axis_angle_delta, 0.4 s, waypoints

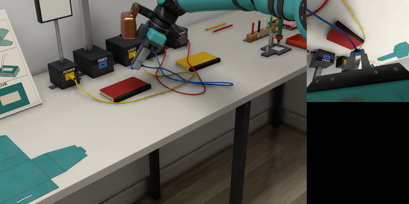R 795 6 109, 24 48 -84, -90 44 0, 17. Camera -158 626 600, 72 -51 -48, -59 -80 -3

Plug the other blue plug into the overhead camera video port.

position: 4.2 -0.3 -1.0; rotation: 0.04 -0.04 -1.00 28.9; gripper: 0.9
